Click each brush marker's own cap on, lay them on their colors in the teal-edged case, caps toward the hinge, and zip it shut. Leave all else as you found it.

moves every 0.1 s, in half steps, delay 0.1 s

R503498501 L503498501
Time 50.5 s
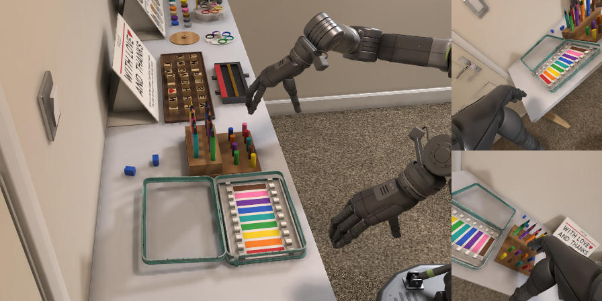C537 R528669518500600500400500500096t515488623i521606624m504606625r487607622l472604602e594653577 L563675417500600500600500500096t515512623i521394624m504394625r487393622l472396602e621658353

R503490501e504486503 L503490501
R504474500e510458507 L503474501e500496509
R505454502499500503500e517430508 L505456502499500503500e501486513
R505442502e518420505 L505446502e503476516
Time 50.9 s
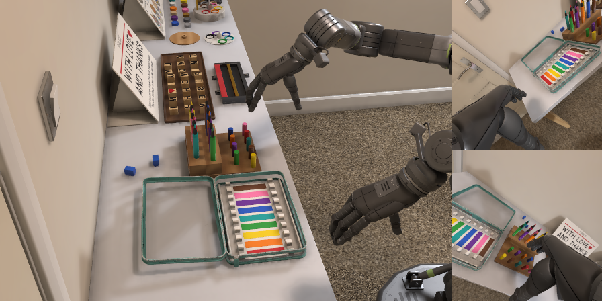C537 R528667518500600500400500500096t515488623i521606624m504606625r487607622l472604602e594650577 L563673417500600500600500500096t515512623i521394624m504394625r487393622l472396602e621658354

R503438501e517418499 L503440501e501468517
R500442500e514424496 L500442500e501466517
R500452500e514432496 L500450500e504466514
R500458500e512438497 L500456500e506468513
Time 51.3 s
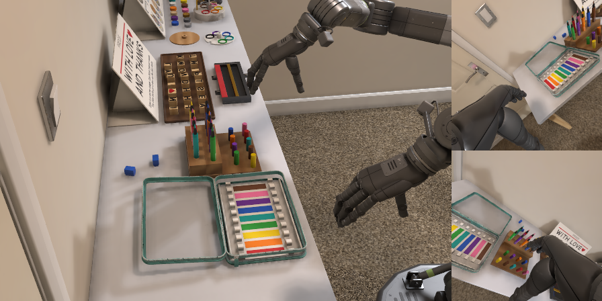C537 R528653518499600500400499500096t515488623i521606624m504606625r487607622l472604602e598633578 L564660417499600500600501500096t515512623i521394624m504394625r487393622l472396602e622651357

R501466502e513442499 L501466502e508474512
R501482502500500500500e511458499 L501480502e508486512
R501496502e504480500 L501494502499500498500e502500508
R501502502
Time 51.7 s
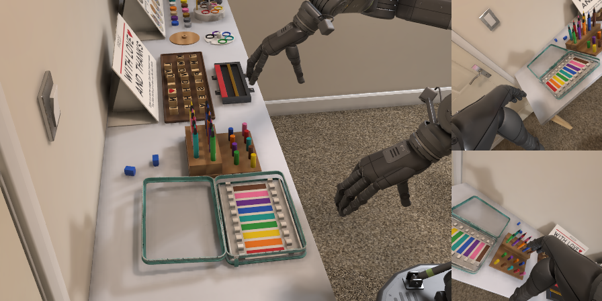C537 R528648518500600500400500500096t515488623i521606624m504606625r487607622l472604602e601622578 L563654417500600500600500500096t515512623i521394624m504394625r487393622l472396602e623646359

hold
R501494502500500500500 L500494500501500502500
hold
hold
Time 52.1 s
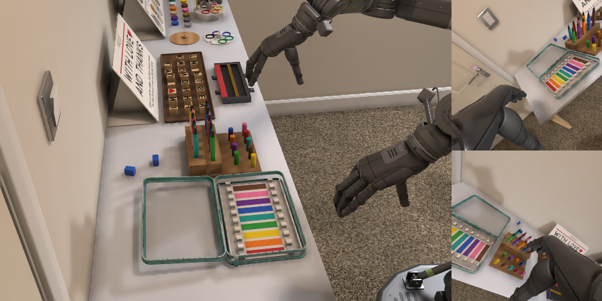C537 R527649518500600500400500500096t515488623i521606624m504606625r487607622l472604602e601621578 L563655418500600500600500500096t515512623i521394624m504394625r487393622l472396602e623647360

B505496501
B514490503
B525482505
B534476506
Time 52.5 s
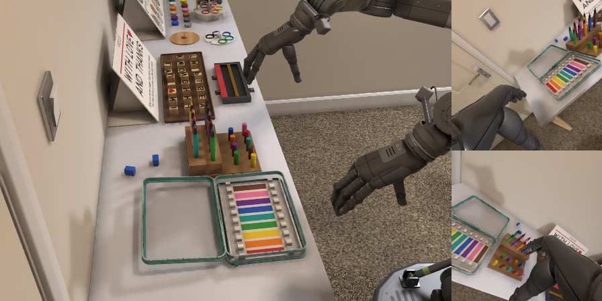C537 R525648519499600501400499499096t515488623i521606624m504606625r487607622l472604602e598621579 L561654419499600500600501501096t515512623i521394624m504394625r487393622l472396602e621647361

B541470508
B547466509
B551464510
B552463510
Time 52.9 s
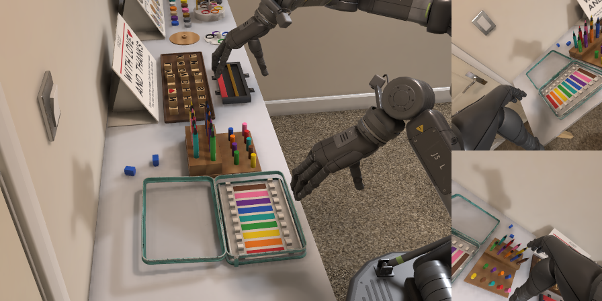C537 R504648529500600500400500497096t515488623i521606624m504606625r487607622l472604602e578621590 L542655430500600500600500503096t515512623i521394624m504394625r487393622l472396602e606647373

B551464510
B548466509
B543469508
B536474507
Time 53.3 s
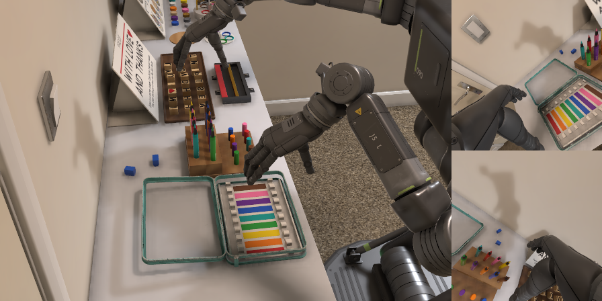C537 R480649540500600500400500494096t515488623i521606624m504606625r487607622l472604602e552621602 L521655442500600500600500506096t515512623i521394624m504394625r487393622l472396602e587647386

B528481506
B518488504
B508494501
hold
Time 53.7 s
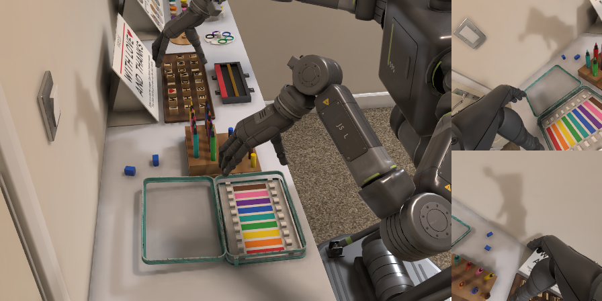C537 R468649544500600500400500492096t515488623i521606624m504606625r487607622l472604602e538621609 L511655447500600500600500508096t515512623i521394624m504394625r487393622l472396602e576647393

hold
hold
hold
hold
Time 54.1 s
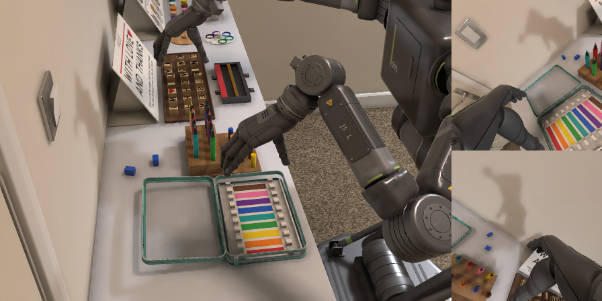C537 R469648544500600500400500492096t515488623i521606624m504606625r487607622l472604602e537621609 L512655446500600500600500508096t515512623i521394624m504394625r487393622l472396602e576647393

hold
hold
hold
hold
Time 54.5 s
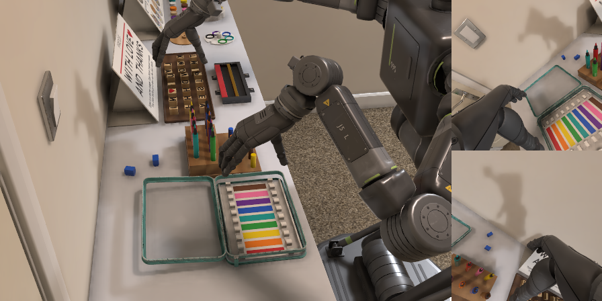C537 R469649544500600500400500492096t515488623i521606624m504606625r487607622l472604602e537621609 L512655447500600500600500508096t515512623i521394624m504394625r487393622l472396602e576647393

hold
hold
R503488501e503484501 L503488501e497502508
R504474500e507464501 L503474501e496498515
R503464501e509454500 L503466501e498494519
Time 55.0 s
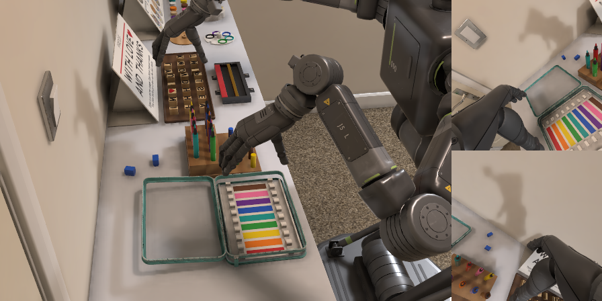C537 R469647544500600500400500492096t515488623i521606624m504606625r487607622l472604602e537620609 L512653447500600500600500508096t515512623i521394624m504394625r487393622l472396602e576647394

R503474501e506464499 L504476503e497498517
R501492502e502482499 Le496508515
hold
hold
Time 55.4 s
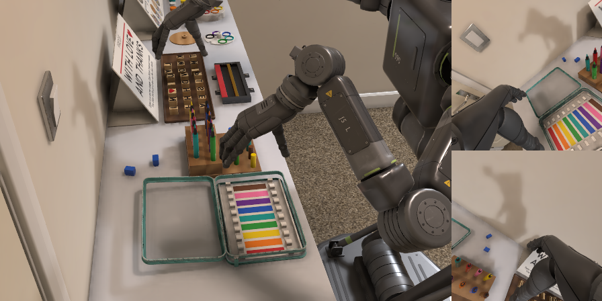C537 R469643544500600500400500492096t515488623i521606624m504606625r487607622l472604602e539613609 L512650447500600500600500508096t515512623i521394624m504394625r487393622l472396602e575647397

hold
L503496501
hold
Re500486500
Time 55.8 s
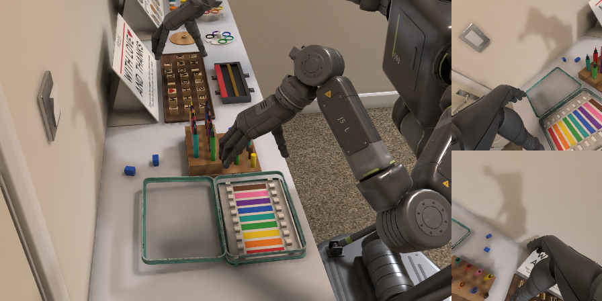C537 R469643544500600500400500492096t515488623i521606624m504606625r487607622l472604602e539613609 L512650447500600500600500508096t515512623i521394624m504394625r487393622l472396602e575647398

Re507462506
Re509446505
Re511442504
Re510448498
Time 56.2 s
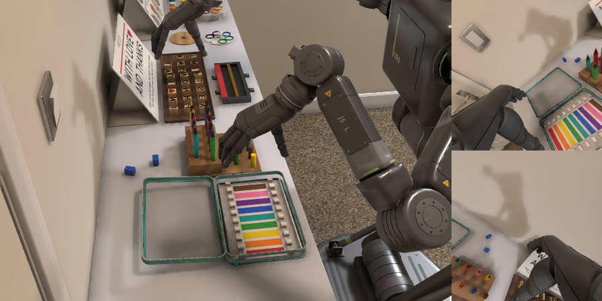C537 R469643544500600500400500492096t515488623i521606624m504606625r487607622l472604602e540606610 L512650447500600500600500508096t515512623i521394624m504394625r487393622l472396602e575647398

Re512444497
Re512444492
Re513444490
Re513444485
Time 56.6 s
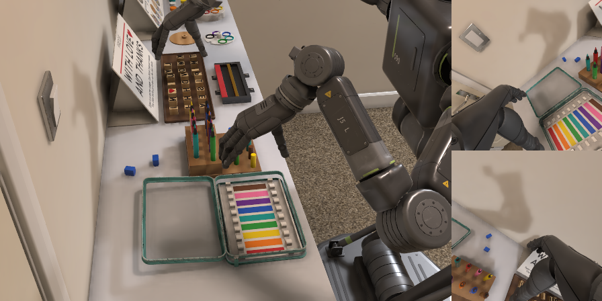C537 R469644544500600500400500492096t515488623i521606624m504606625r487607622l472604602e542595609 L512650447500600500600500508096t515512623i521394624m504394625r487393622l472396602e575647398

Re512448483
hold
Re504484494
hold
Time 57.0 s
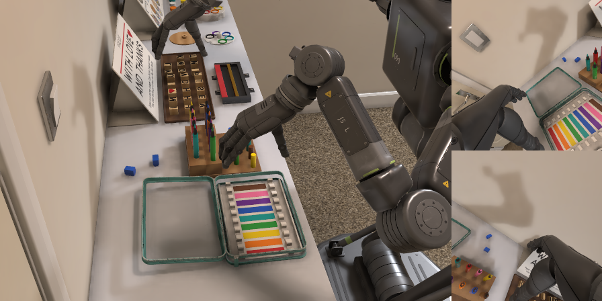C537 R469643544500600500400500492096t515488623i521606624m504606625r487607622l472604602e544586607 L512650447500600500600500508096t515512623i521394624m504394625r487393622l472396602e575647398

hold
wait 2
Rr500499500
Ri501500500m501500500r500482501l500495503
Ri502500500r501452490l503467506
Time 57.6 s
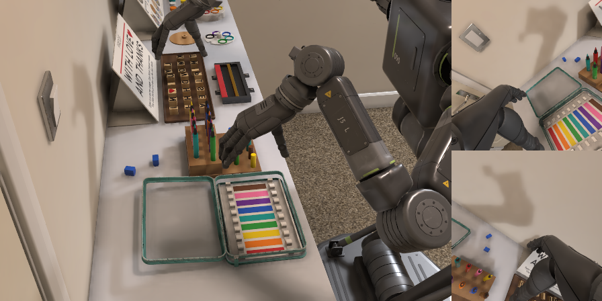C537 R469643544500600500400500492096t515488623i521606624m504606625r487605622l472604602e545585606 L512650447500600500600500508096t515512623i521394624m504394625r487393622l472396602e575647398

Ri502500500m502500500r502439461l507440489
Rr502458450l507444459
Rl502473455
Rr501498482l501496474
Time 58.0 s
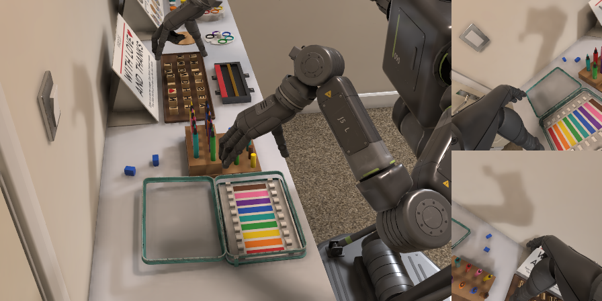C537 R469643544500600500400500492096t515488623i523606624m506606625r489541578l479538578e545585606 L512650447500600500600500508096t515512623i521394624m504394625r487393622l472396602e575647398

hold
Rr500500498l501500498
Rr500500498 Lr500501500
Rl500500498 Li501500500m501500500r500518501l500505503
Rl500500498 Li502500500r500547490l503533506
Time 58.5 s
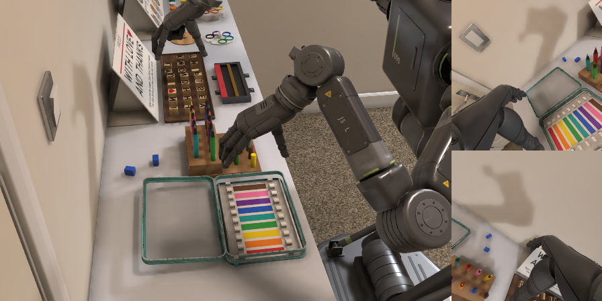C537 R469643544500600500400500492096t515488623i523606624m506606625r490540568l479539562e545585606 L512650447500600500600500508096t515512623i521394624m504394625r487393622l472396602e575647398

Li502500500m502500500r502562461l507560489
Rl500500499 Lr503542450l507556459
Lr501516459l502527455
Lr501502482
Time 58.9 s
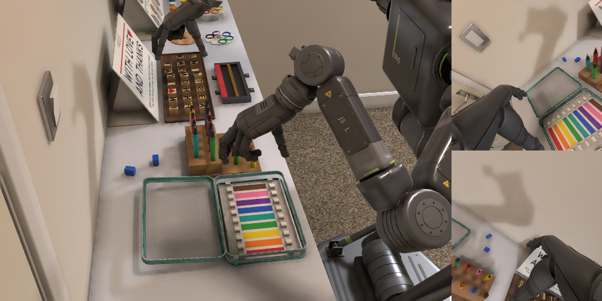C537 R469643544500600500400500492096t515488623i523606624m506606625r490540566l479539561e545585606 L512650447500600500600500508096t515512623i523395624m506394625r489458585l478458589e575647398

Ll500499493
R504500500t500502501i500495501m500498500 L503500501500502500500t500498501i500505501m500502500r500500498l501500496
R527510492t500507501i500489501m500492500 L502508499498514501500t500493501i500511501m500508500
R551522483500498500500t500511501i500486501m500488500 L501518497497528504500t500489501i501514501m500512500
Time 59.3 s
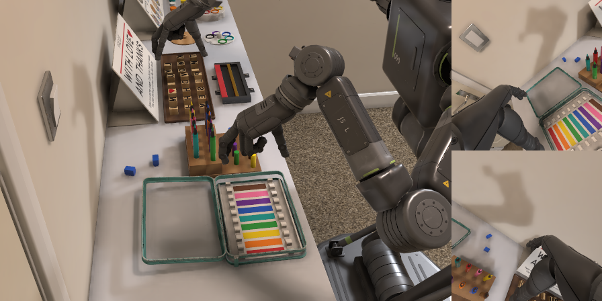C537 R469644544500600500400500492096t515488623i523604625m506606625r490540566l479539560e545585606 L512650447500600500600500507096t515512623i523396625m506394625r490460567l478461562e575647398

R569528477t500512501i501488500m500488500 L502522495497536504500t500488501i501512500m500512500
R576532473500498500500t500512500i501489500m500488500 L504524494497538504500t500488500i500511500m500512500
R578534472500498500500t500512500i500489500m500488500 L502524495495538504500t500488500i500511500m500512500
R578536472t500512500i500489500m500488500 L501524497495540504500t500488500i500511500m500512500
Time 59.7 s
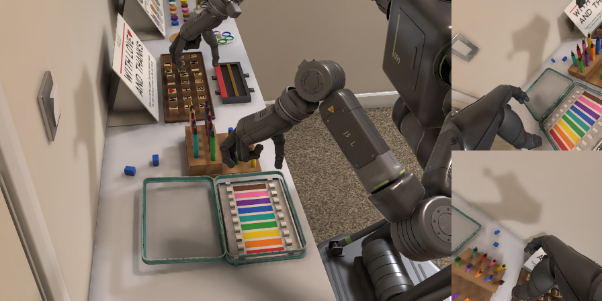C537 R479648540500600500400500491075t515501625i524589626m506593625r490540566l479539560e546585609 L512654446498600498599501488075t515499625i524411626m506407625r490460566l479461560e581649394

R578536472500496500500t500512500i500488500m500488500 L501524497497540504500t500488500i500512500m500512500
R578536472t500510500i500488500m500488500e497498493 L503522496497538504500t500490500i500512500m500512500
R578536472t500510500i500488500m500488500e493496486 L503522496497538504500t500490500i500512500m500512500
R578534472499498498500t500510500i500494500m500489500e491498480 L503522496497538504500t500490500i500506500m500510500
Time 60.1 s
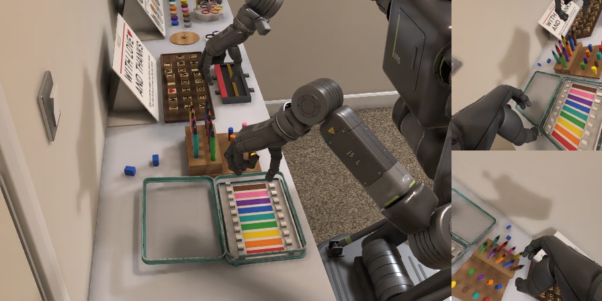C537 R497657534499600500401499489041t515517625i524572626m506575625r490540566l479539560e546585608 L511660445495600496591503458041t515483625i524428626m506425625r490460566l479461560e587650391

R574532474t500510500i500496500m500495500 L502522495495538504500t500491500i500504500m500505500
R564528477499498498500t500504500m500496500 L501522497495538503500t500496500m500503500
R540518486500498500500m500499500 L501522497496540502500
R518506496t500504499i499497499m500496499r500501499l500501499 L501524497497540504500t500495499i499503499m500504499r500499499l500500499
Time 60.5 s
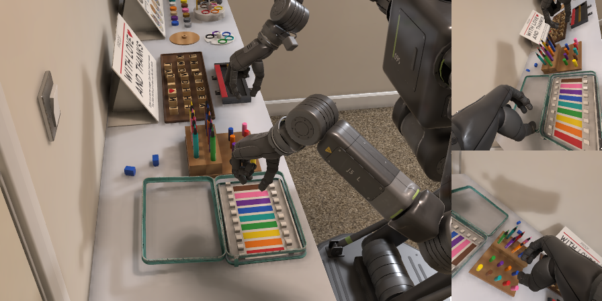C537 R511664528500600500401500488022t515528625i524564626m506565625r490540566l479539560e543585604 L511664443491599495576504435023t515473625i524436626m506434625r490460566l479461560e590650390

R504500503t500502500i500500499m500499500 L503522496495538504500t500498500i500500499m500501500r500499500l501500500
L503520496495538504500i500499500
Ri500501500m500501500r500500501 L503522496496540502500
L501524497496540502500
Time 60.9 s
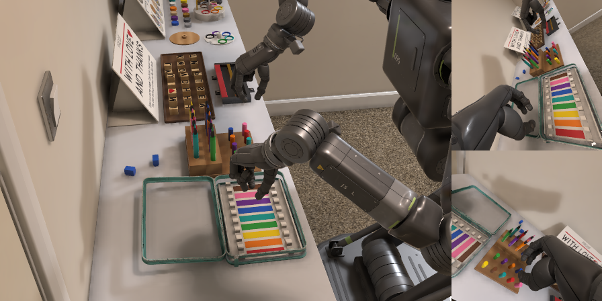C537 R513665527500600500401500488019t515530625i524563625m506563625r490541565l478539559e543585603 L511670442488599495555503416019t515470624i524437625m506436625r490459566l479461560e591651390

L501524497495538504500
L501524497495538504500
L503524496496538502500
L501522497496538502500
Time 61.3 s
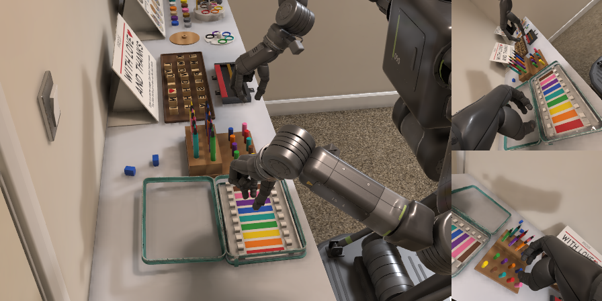C537 R513665527500600500401500487019t515529625i523564625m506564625r490540566l478540559e543585604 L511675441484599497530502405020t515471625i524436625m506436625r490459566l479461560e590653392

L501514497497524504500
hold
L503498501500502500500
hold
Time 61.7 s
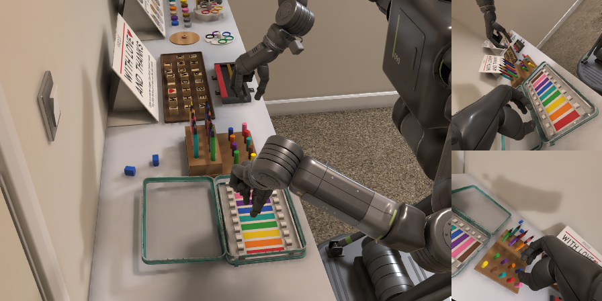C537 R513665527500600500401500487019t515529625i523564625m506564625r490540566l478540559e543585604 L511679441482598498513500401020t515471625i524436625m506436625r490459566l479461560e588654393

hold
hold
hold
R504496503 L504496503
hold
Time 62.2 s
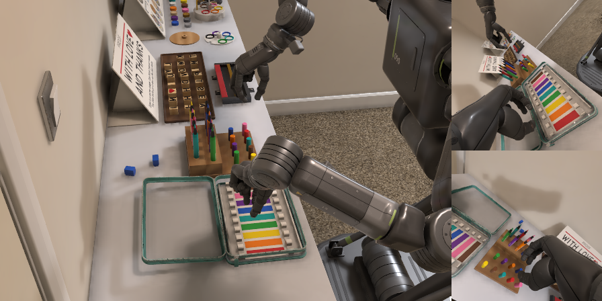C537 R513665527500600500401500487019t515529625i523564625m506564625r490540566l478540559e543585604 L511678441483598498512501401020t515471625i524436625m506436625r490459566l479461560e587654393

hold
hold
R502524504
R502552504
R504580503
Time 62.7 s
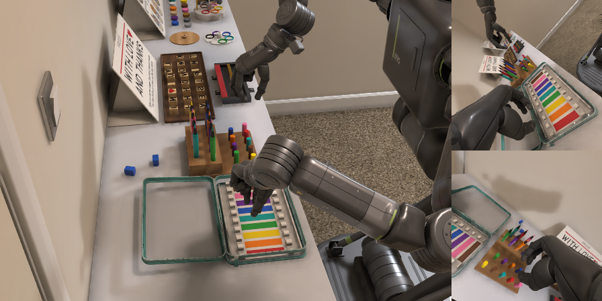C537 R513666527500600500401500488019t515529625i523564625m506564625r490540566l478540559e543586604 L511678441483598498512501401020t515471625i524436625m506436625r490459566l479461560e587654393

R501592502
R501594502e473562480
R502584504e480556481
R504568503e484546485
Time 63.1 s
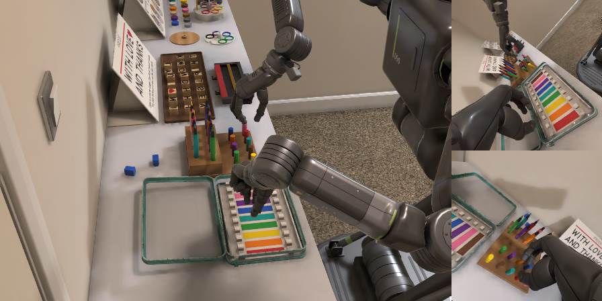C537 R513684527500600500401500488019t515529625i523563625m506564625r490540566l478540559e537598600 L511678441483598498512500401020t515471625i524436625m506436625r490459566l479461560e588653393

R504558503t500504499i500499500m500498500
R501546502t500506499i500497500m500496500 L501494502498500501500
R503540501t500505500m500496500
R501522502t500503500i500497500m500495500
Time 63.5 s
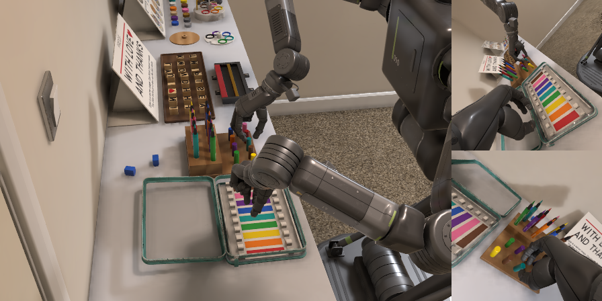C537 R513697528500600500401500487015t515533624i523562625m506562625r490540566l478540559e534607598 L511678441483598498512500401020t515471625i524436625m506436625r490459566l479461560e587654393

R501508502t500503500i500496500m500495500
Rt500504500m500495500
Rt500499500i500496500m500501500
Rt500503499i500500499m500499499r500500499
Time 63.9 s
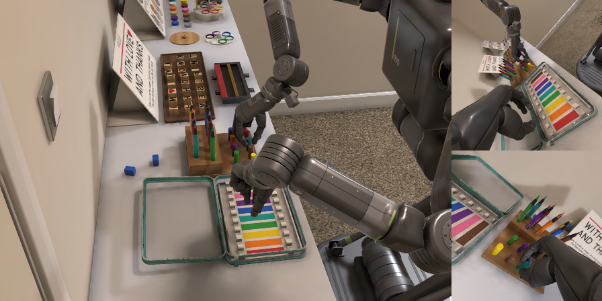C537 R513700527500600500401500487008t515535625i524559625m506557626r490540566l478540559e534609597 L511678441483598498512500401020t515471625i524436625m506436625r490459566l479461560e587654393

R503486501t500508497i500499499m500497498r500500497l501500498
R503464501t500506498i500500499m500497499
R501436502t500504499i499498500r500500497l501500497
R500414500r500500497
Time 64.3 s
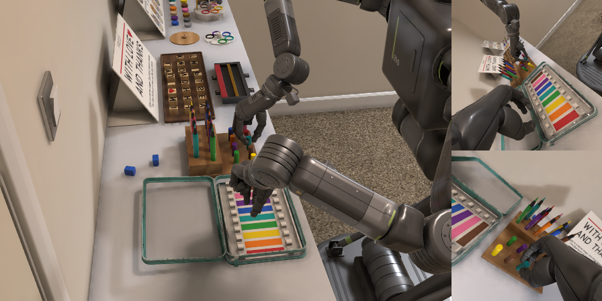C537 R513699527500600500401500488007t515536624i524559625m506557625r490540565l479540558e534607598 L511678441483598498512500401020t515471625i524436625m506436625r490459566l479461560e587654393

R498398490r500500497l500500498
R491388476r500501498l500501498e519422493
R481384465t500505499r500501498e519418480
R471388456i500497499l500501498e516432473
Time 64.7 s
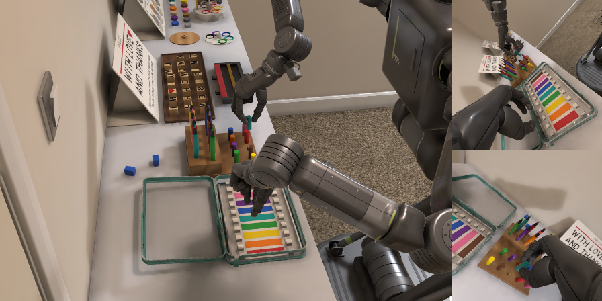C537 R512678525500600500401500488007t515536624i523559625m506557625r490541561l479540555e538594599 L511678441483598498512500401020t515471625i524436625m506436625r490459566l479461560e587654393

R450412455r499501498e507458468
R418446457t500505498m500497499
R394476462t501506498
R385494466
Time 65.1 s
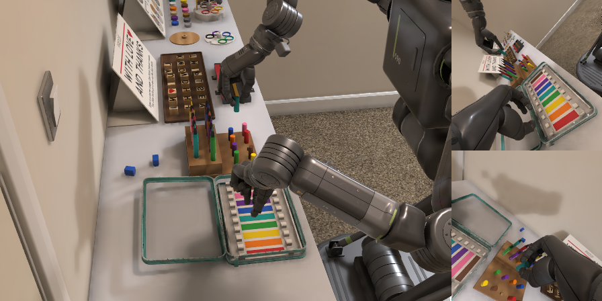C537 R501660516500600500401500488007t515536624i524559625m506557625r490542559l479541553e539584593 L511678441483598498512500401020t515471625i524436625m506436625r490459566l479461560e587654393

R399506472r500501499l500500499
R425518482
R455520493
R480512500 L504496503
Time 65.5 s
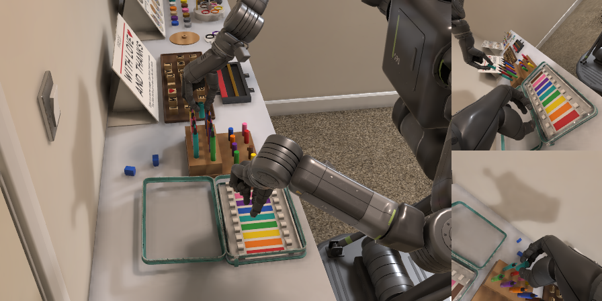C537 R481661510501600500401501487006t516536624i524559625m506556625r490543558l478541552e535590584 L511678441483598498512500401020t515471625i524436625m506436625r490459566l479461560e587654393

hold
hold
hold
R501512502
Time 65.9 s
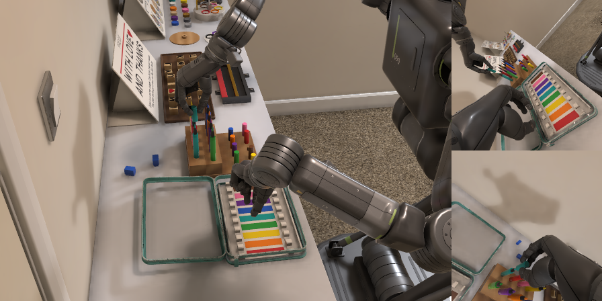C537 R478663509500600500401500487006t516536624i524559625m506556625r490543558l478541552e534592583 L511678441483598498512500401020t515471625i524436625m506436625r490459566l479461560e587654393

R501524502t500504499m500498499
R501530502t500501500i500499500m500499500
R501528502t500499500i500501500m500501500
R504528503t500499500i500502500m500502500
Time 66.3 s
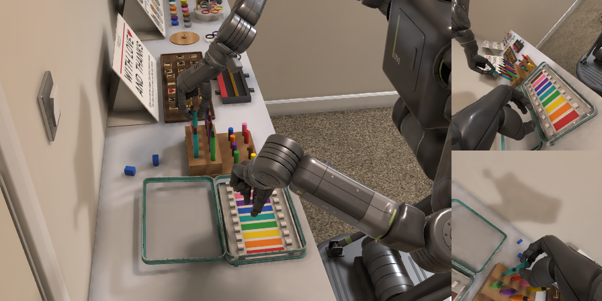C537 R478666509500600500401500487007t516536624i524559625m506556625r490543558l478541552e533594582 L511678441483598498512500401020t515471625i524436625m506436625r490459566l479461560e587654393

R504526503t500498500i500502500m500502500
R504516503t500498500i500503500m500503500
Rt500497500i500504500m500504500
R501498502t500497500i500502500m500505500r500498503l500499503
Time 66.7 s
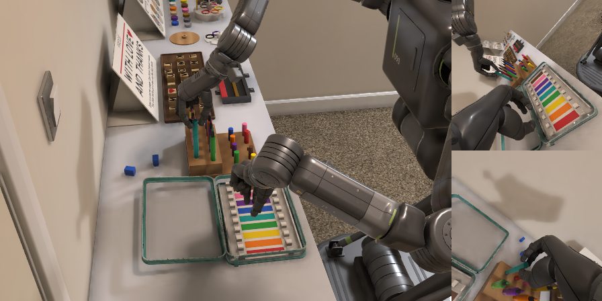C537 R479672509500600500401500487012t516533624i524561625m506559625r490543558l478541552e532597582 L511678441483598498512500401020t515471625i524436625m506436625r490459566l479461560e587654393

Ri500501500r500498504l500499504
Rr500500504l500499502
R502482504r500500504l501500502
R504456503r500500502
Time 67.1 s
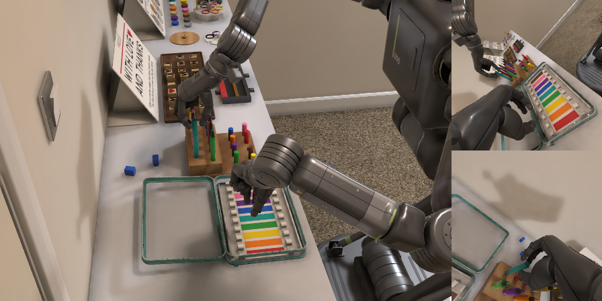C537 R478673509500600500401500487018t516531624i524564625m506564625r490541562l478540555e532597582 L511678441483598498512500401020t515471625i524436625m506436625r490459566l479461560e587654393

R523446516r500500502l500500503e515460517
R560462538t499499500r500500502l500500502
R589484558
R599498566r500499501l501500501
